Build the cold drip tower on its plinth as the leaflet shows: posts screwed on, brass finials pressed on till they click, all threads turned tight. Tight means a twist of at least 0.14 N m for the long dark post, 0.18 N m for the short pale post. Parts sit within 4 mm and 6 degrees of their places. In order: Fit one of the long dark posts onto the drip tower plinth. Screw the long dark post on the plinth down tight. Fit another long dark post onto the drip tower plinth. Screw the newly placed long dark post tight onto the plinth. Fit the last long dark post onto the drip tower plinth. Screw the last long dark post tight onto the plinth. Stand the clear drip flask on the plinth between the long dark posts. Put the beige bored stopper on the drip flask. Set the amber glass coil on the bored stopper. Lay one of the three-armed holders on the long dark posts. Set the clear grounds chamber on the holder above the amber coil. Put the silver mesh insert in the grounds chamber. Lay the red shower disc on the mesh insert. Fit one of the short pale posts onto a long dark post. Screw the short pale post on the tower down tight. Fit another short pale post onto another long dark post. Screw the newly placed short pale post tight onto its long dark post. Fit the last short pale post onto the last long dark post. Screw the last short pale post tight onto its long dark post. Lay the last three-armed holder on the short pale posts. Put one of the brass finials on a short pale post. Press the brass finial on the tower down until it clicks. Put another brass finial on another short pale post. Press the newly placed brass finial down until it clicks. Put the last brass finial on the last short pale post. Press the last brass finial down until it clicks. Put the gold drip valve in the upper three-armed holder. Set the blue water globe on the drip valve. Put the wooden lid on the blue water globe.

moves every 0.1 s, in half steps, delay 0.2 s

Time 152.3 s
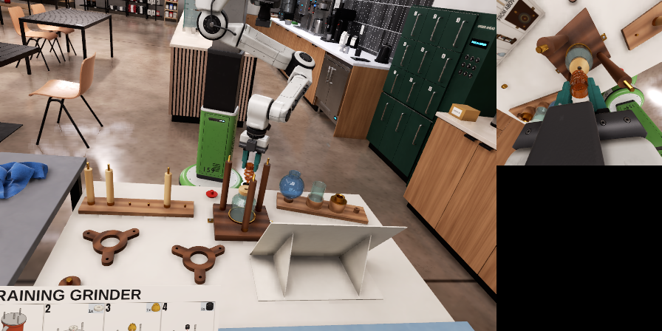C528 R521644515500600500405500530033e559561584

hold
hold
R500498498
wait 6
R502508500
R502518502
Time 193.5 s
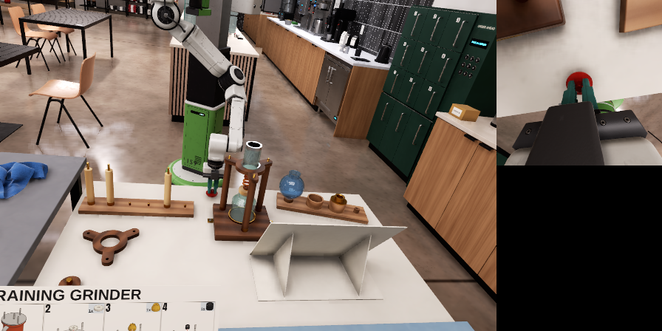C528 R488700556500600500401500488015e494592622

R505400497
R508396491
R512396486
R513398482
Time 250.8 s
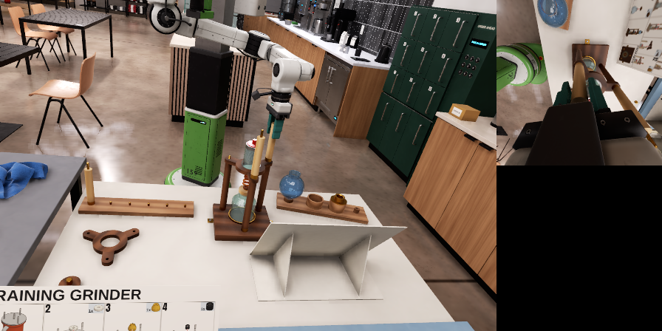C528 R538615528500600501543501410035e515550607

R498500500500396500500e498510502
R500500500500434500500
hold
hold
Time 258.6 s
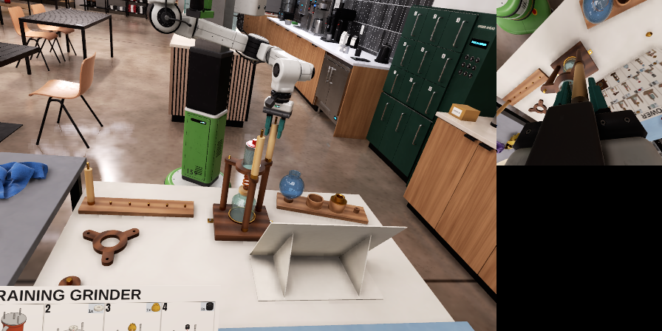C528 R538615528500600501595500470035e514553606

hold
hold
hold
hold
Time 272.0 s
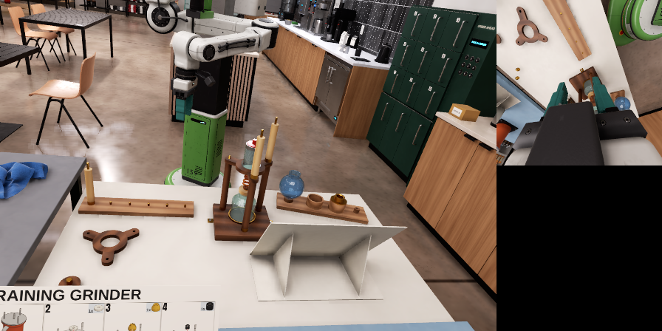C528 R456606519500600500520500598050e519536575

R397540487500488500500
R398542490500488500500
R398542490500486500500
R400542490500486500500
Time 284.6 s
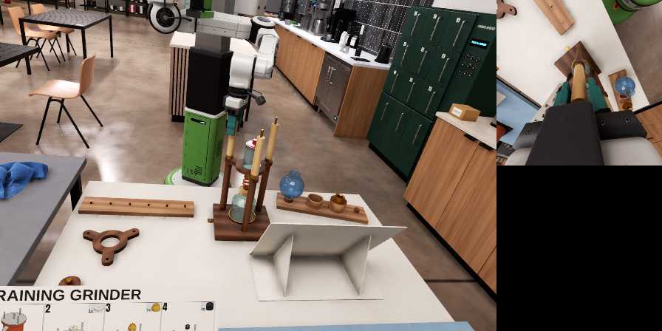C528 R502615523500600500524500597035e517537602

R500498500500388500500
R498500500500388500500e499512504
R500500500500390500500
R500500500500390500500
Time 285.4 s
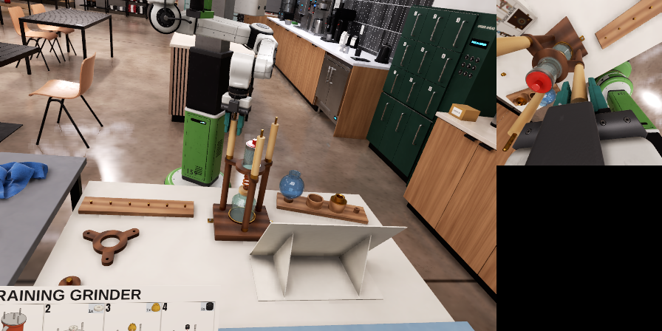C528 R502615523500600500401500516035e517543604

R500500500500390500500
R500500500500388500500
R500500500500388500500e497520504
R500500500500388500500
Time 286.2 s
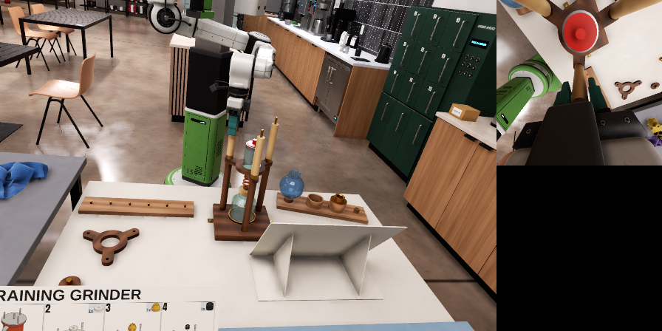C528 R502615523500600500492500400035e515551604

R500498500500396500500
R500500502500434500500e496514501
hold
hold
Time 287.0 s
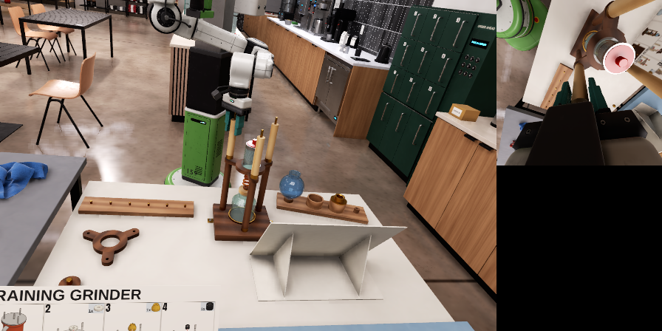C528 R502615523500600500574500433035e514557605

hold
hold
hold
hold
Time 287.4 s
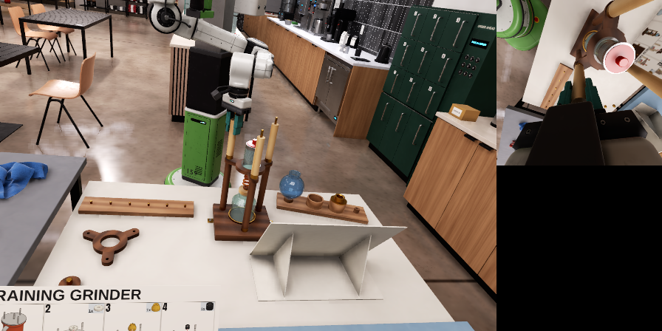C528 R502615523500600500574500433025e514557605

R500500500500546500500
R500500500500592500500e506478501
R500500500500610500500
R500500500500612500500e506474499
R500500500500612500500
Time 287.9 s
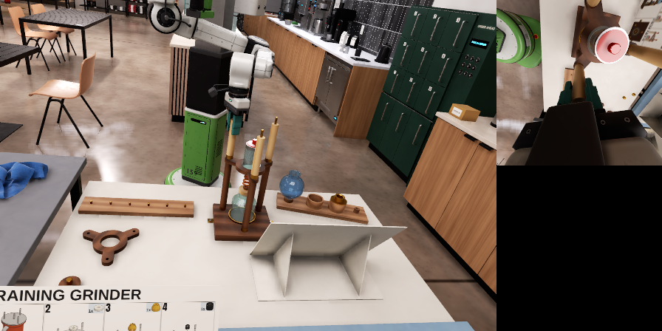C528 R502615523500600500539500408025e514555605

R500500500500610500500e506474501
R500500500500610500500
R500500500500612500500
R500500500500612500500e504478501
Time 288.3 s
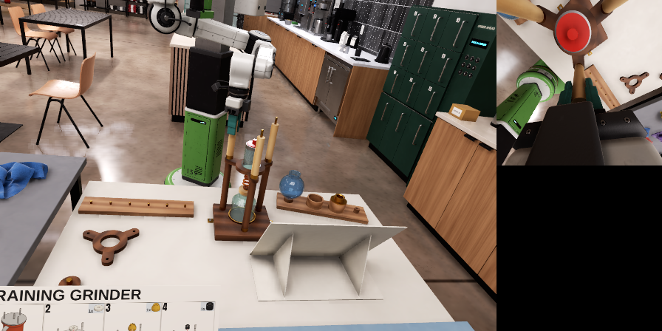C528 R502615523500600500459500409025e516550604

R500500500500612500500
R500500500500612500500
R500500500500610500500e503482496
R500500500500610500500
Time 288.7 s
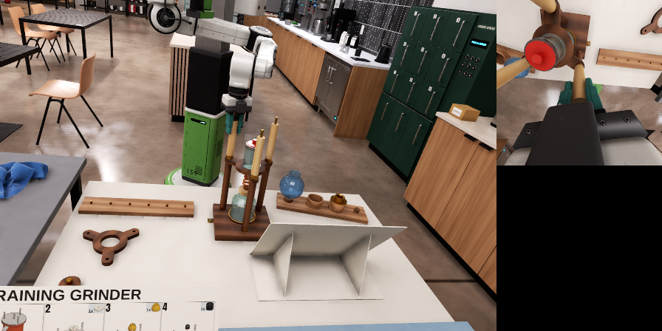C528 R502615523500600500405500469025e516545604

R500500500500612500500e503480496
R500500500500612500500
R500500502500612500500
R500500502500612500500e502482498
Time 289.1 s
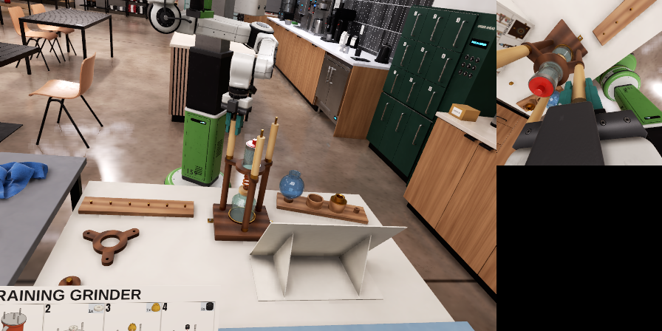C528 R502615523500600500412500548025e517542603

R500500500500610500500
R500500500500610500500
R500500500500612500500e501486494
R500500500500612500500
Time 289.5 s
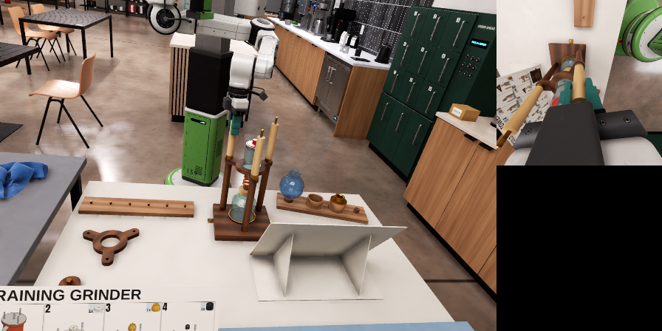C528 R502615523500600500476500597025e517538602

R500500500500610500500
R500500502500610500500
R500500500500604500510e503486496
R500500500500566500500
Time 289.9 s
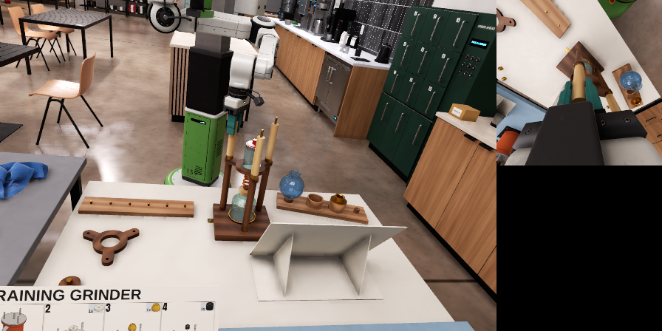C528 R502615523500600500555500584025e517536602

R500500500500524500500
hold
R500500500500500500500
hold
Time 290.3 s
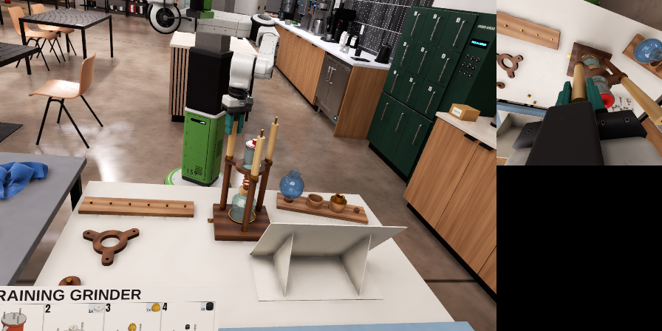C528 R502615523500600500583500556034e518534601

R498500500500492500500
R498498502500454500500
R500498502500414500500
R500500500500394500500e499510504
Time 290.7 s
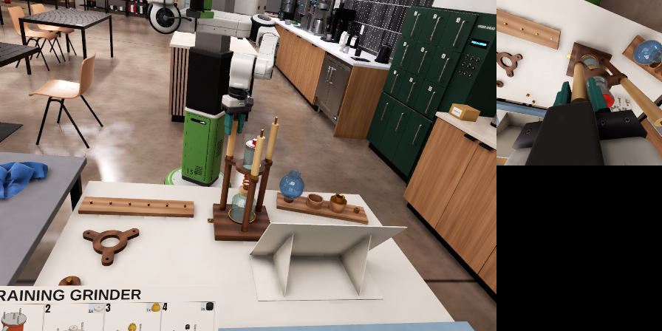C528 R502615523500600500579500561035e518535601

R500500500500390500500
R500500500500388500500
R500500500500388500500e499508504
R500498500500388500500
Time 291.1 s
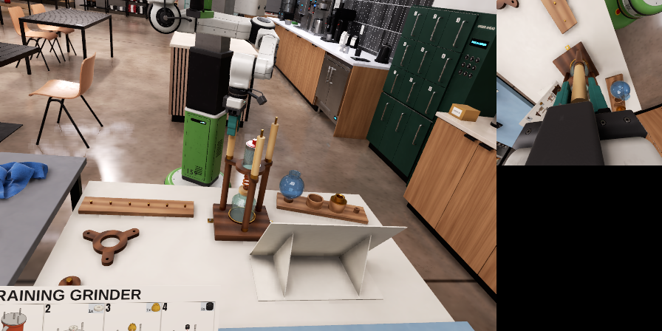C528 R502615523499600500514500599035e517537602

R500498500500390500500
R500500500500390500500
R500500500502388500500e500512502
R500498500500388500500
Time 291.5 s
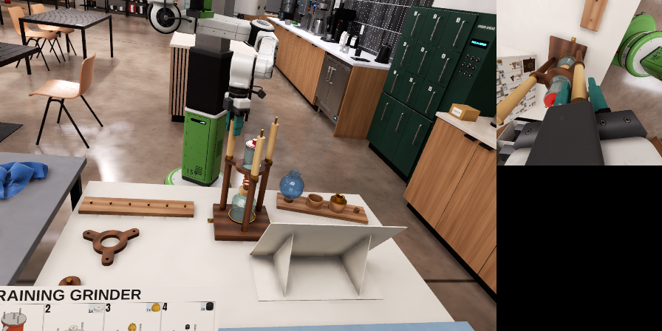C528 R502615523500600500437500577035e517540603

R500498500500388500500e499508504
R500500500500390500500
R500500500500390500500
R498500500500388500500
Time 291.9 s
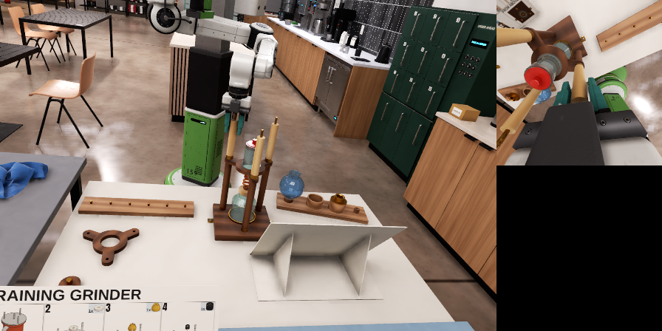C528 R502615523500600500400500505035e517542604

R500500500500388500500e498516502
R500500500500390500500
R500498502500390500500
R500498500500388502500e496520501
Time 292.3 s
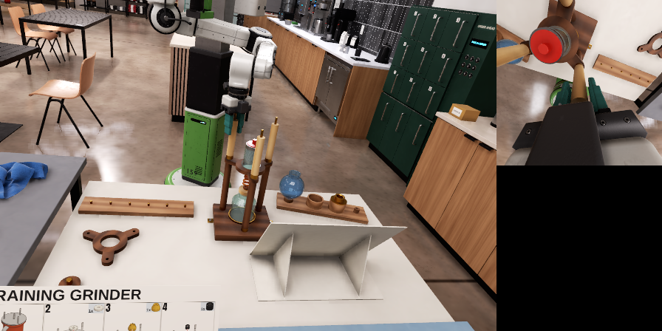C528 R502615523500600500428500430035e516546604

R500500500500388500500
R500500500500388500500
R500500500500390500500e495524503
R500500500500390500500
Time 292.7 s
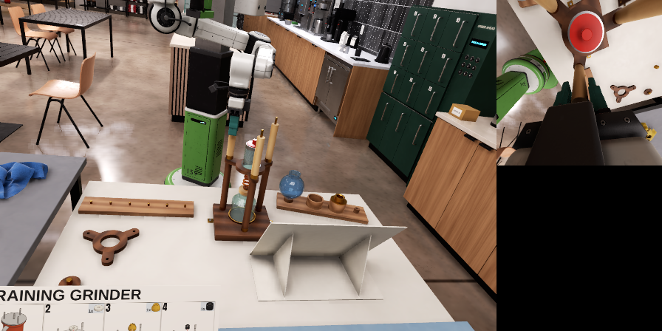C528 R502615523500600500503500400035e515551604

R500498500500396500500e494524499
R500498502500434500500
R500500502500476500500
R500500500
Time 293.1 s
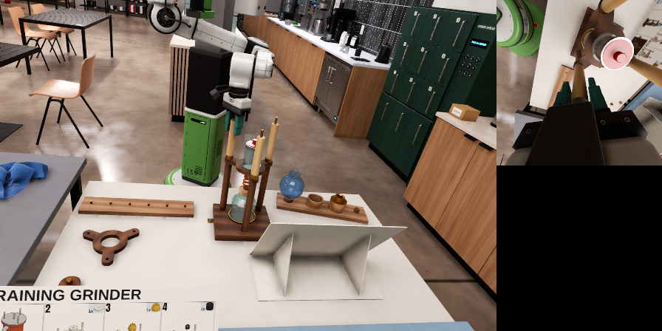C528 R502615523500600500571500430035e514556605

R500500500500500500465
hold
hold
hold
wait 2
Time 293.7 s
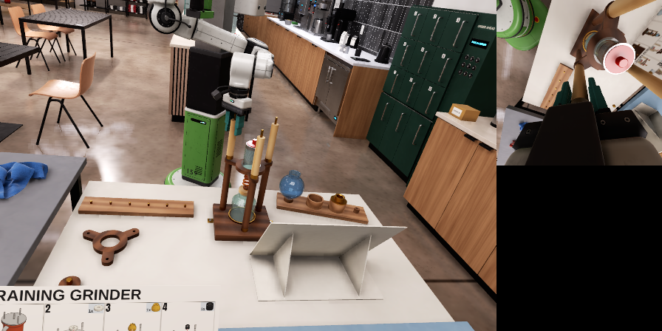C528 R502615523500600500574500433035e514557605

hold
hold
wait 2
R500500500500546500500e504484501
R500500500500592500500
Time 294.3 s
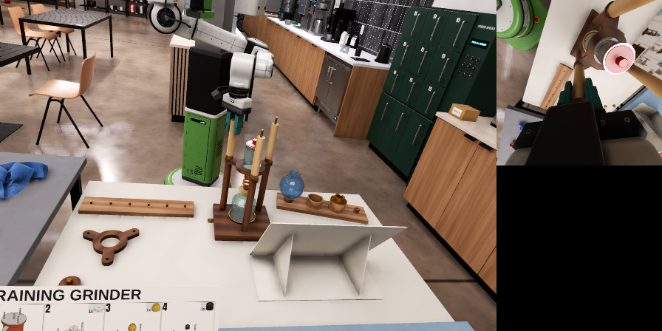C528 R502615523500600500574500433025e514557605

R498500500500610500500
R498500500500610500500e507474497
R498500500500612500500
R500500500500612500500e505476497
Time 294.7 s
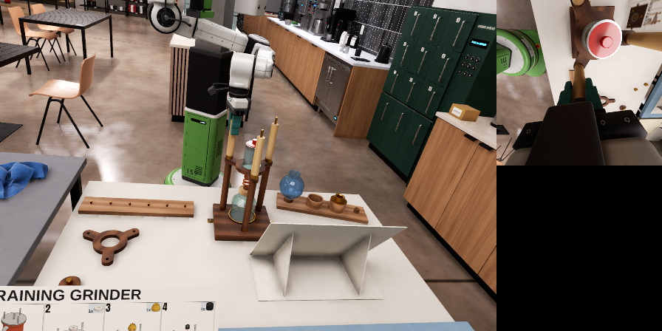C528 R502615523500600500520500402025e515554605

R500500500500612500500
R500500500500610500500e504476499
R500500500500610500500
R500500502500612500500
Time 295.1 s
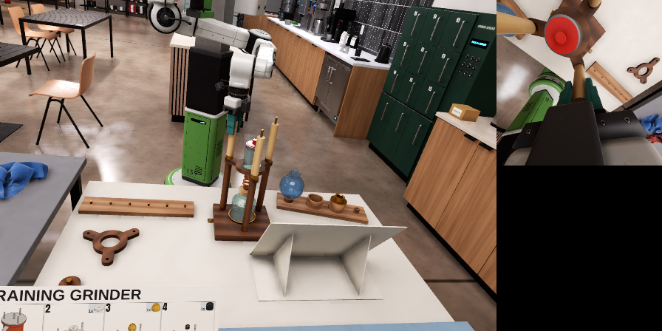C528 R502615523500600500441500419025e516548604

R498500502500612500500e503482496
R500500502500612500500
R500500502500612500500
R500500500500610500500e503482496
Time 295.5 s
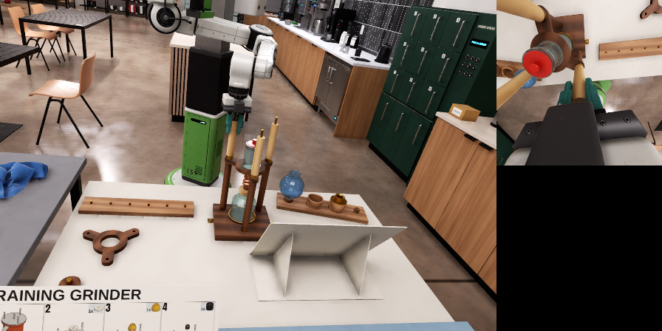C528 R502615523500600500401500488025e516544604

R500500500500610500500
R500500502500612500500
R500500502500612500500e501484494
R500500502500612500500
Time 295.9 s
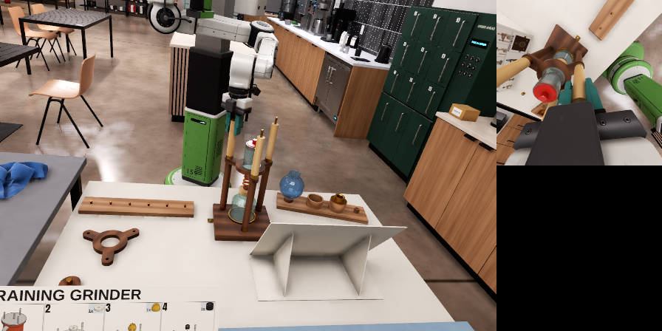C528 R502615523500600500424500565025e517541603

R500500500500610500500
R500500500500610500500e502486498
R500500500500612500500
R500500500500612500500
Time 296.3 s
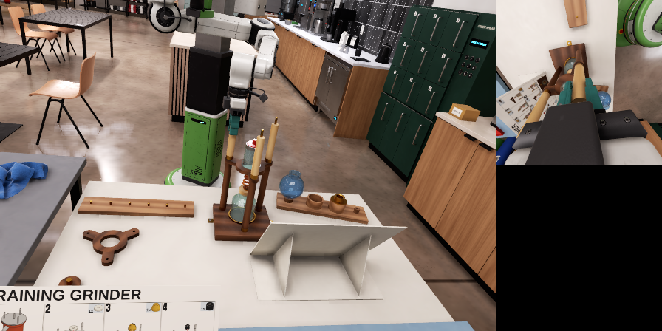C528 R502615523500600500496500600025e517538602

R500500500500612500500e501486494
R500500500500604500510
R500500500500566500500
hold
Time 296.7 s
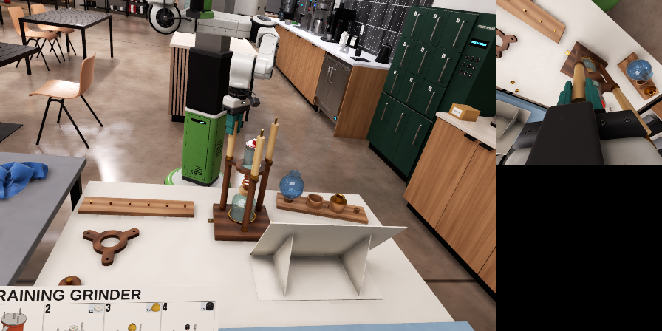C528 R502615523500600500571500571025e518535601

hold
hold
hold
R500500500500492500500
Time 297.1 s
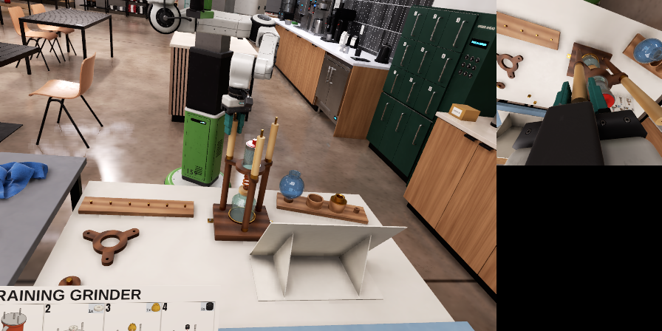C528 R502615523500600500583500556035e518535601

R500498500500454500500
R500498500500414500500e500504502
R500500500500394500500
R500500500500390500500
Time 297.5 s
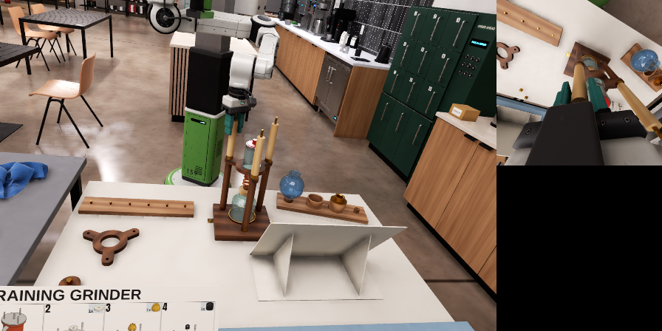C528 R502615523500600500568500573035e518535601

R500500500500388500500e499508504
R500498502500388500500
R500498502500388500500
R500500500500390500500
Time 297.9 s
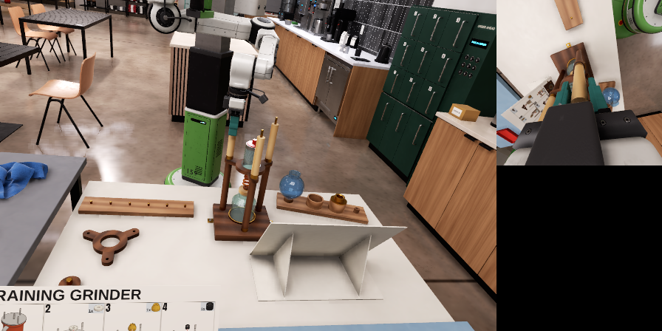C528 R502615523499600500493500600035e517537602

R500500500500390500500e498510498
R500500500500388500500
R500498500500388500500
R500500500500388500500e498516500
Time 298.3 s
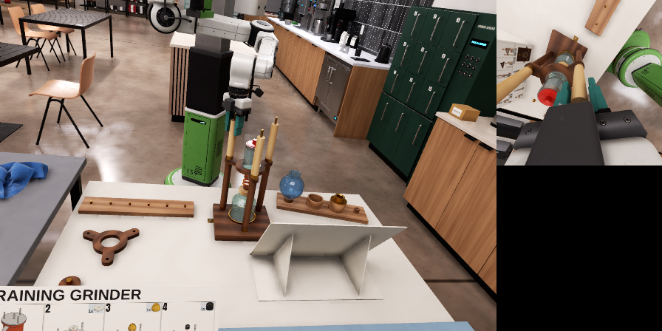C528 R502615523500600500422500563035e517540603

R500500500502390500500
R498500500500390500500e498514498
R500498500500388500500
R500498500500388500500
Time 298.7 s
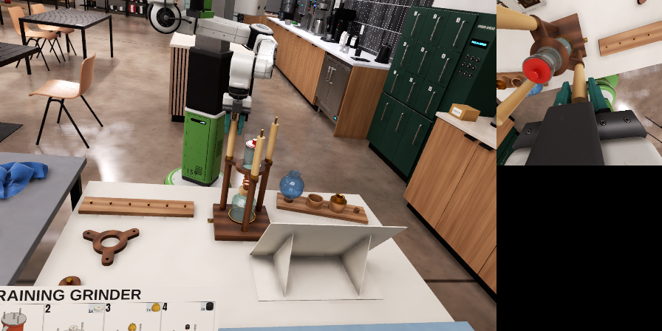C528 R502615523500600500401500485035e517543603

R500500500500390500500e497518504
R500500500500390500500
R500500500500388500500e497518504
R500500500500388500500
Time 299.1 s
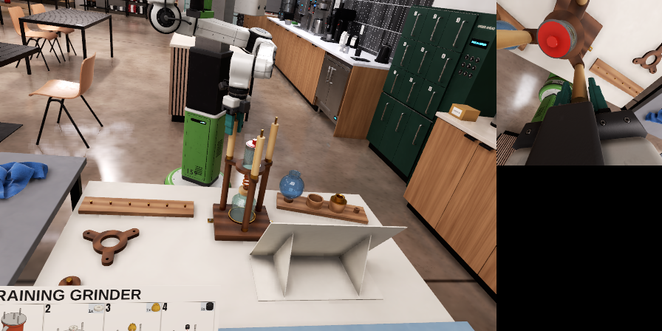C528 R502615523500600500444500417035e516547604

R500498500500390500500
R500498502500390500500e495520503
R500500502500388500500
R500500500498396500500
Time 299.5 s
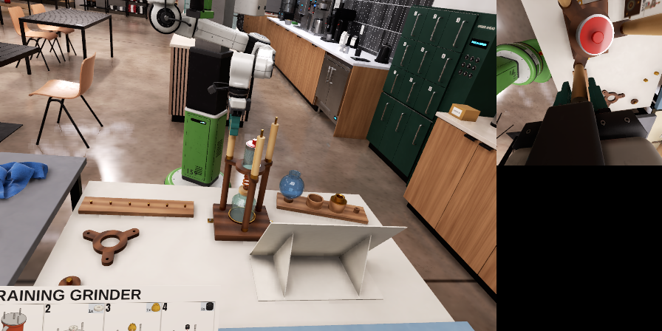C528 R502615523500600500523500403035e515552604

R500500500498434500500
R498500500500476500500
Re503492496
R500500500500500500465
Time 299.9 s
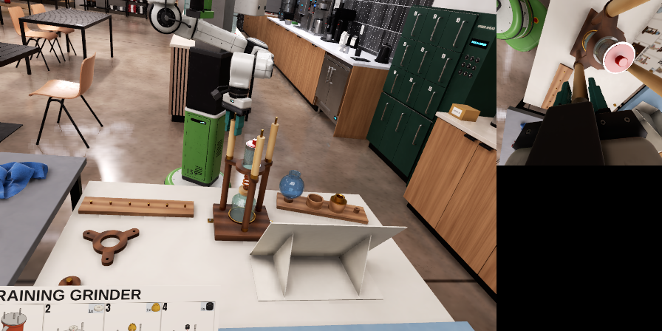C528 R502615523500600500574500433035e514557605

hold
hold
hold
R500498500
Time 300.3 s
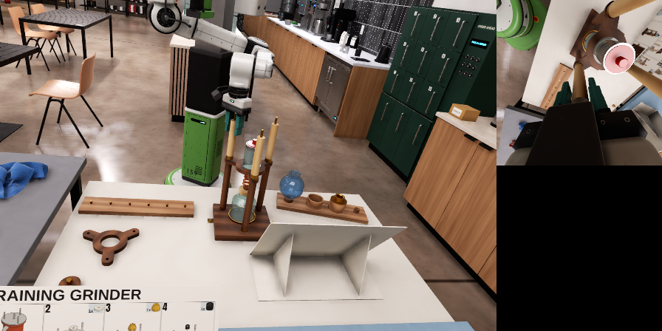C528 R502615523500600500574500433033e514556605

hold
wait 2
R500498500500546500500
R500498500500592500500
R500498500500608500500e507472497
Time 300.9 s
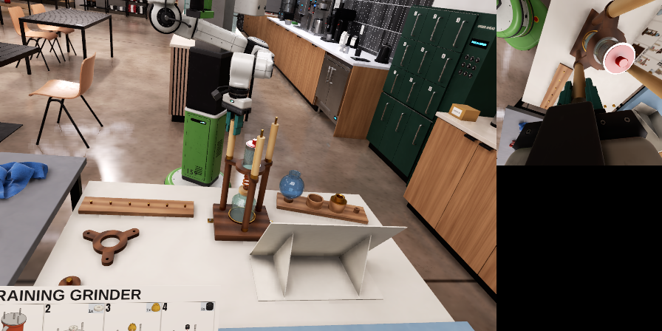C528 R502615523500600500574500433025e514556605

R500498500500608500500
R500498500500608500500
R498498500500610498500e506474499
R498498500500610498500
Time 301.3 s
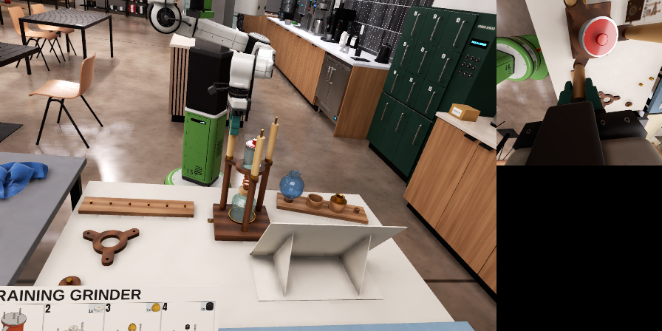C528 R502615523500600500511500401025e515552605

R500498500500610500500e505474497
R500498502500608500500
R500498500500608500500
R500498500500610500500e503482494
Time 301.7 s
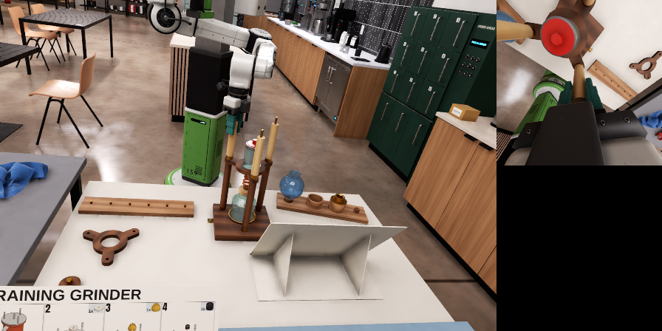C528 R502615523500600500435500424025e516547604

R500498502500610500500
R500498502500610500500e503480496
R500498500500610500500
R500498500500608500500
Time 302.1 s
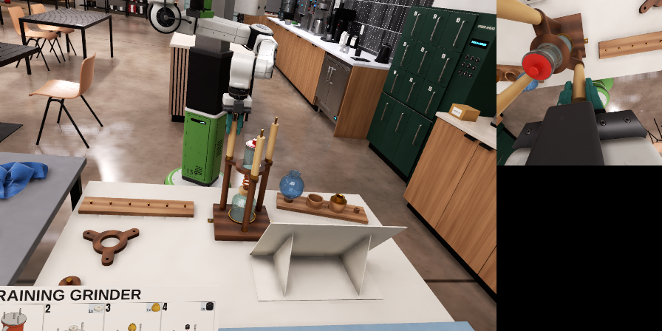C528 R502615523500600500400500494025e517543603

R500498502500608500500e502482500
R500498502500610500500
R500500500500610500500
R500500500500608500500e502486500
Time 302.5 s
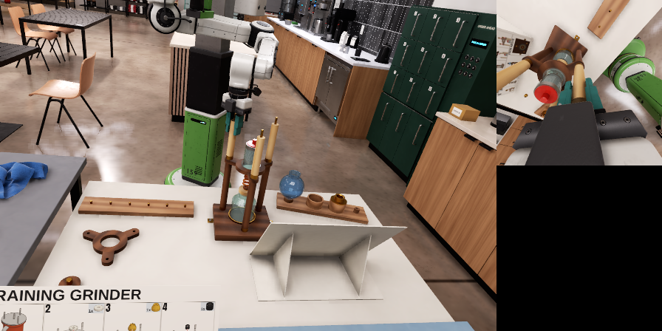C528 R502615523500600500427500568025e517540603

R500500500500606500500
R500498500500590500500
R500498500500572500500
R500498500500562500500e501490496
